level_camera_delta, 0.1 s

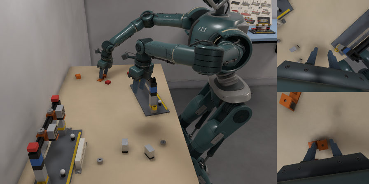R -237 712 1431, -23 97 12, 46 0 89, 44. L -5 537 944, -14 98 12, 66 0 75, 34. Base. Camera 734, -1 51 86, 100 1 0

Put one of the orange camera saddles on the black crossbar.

R500500500500500500460
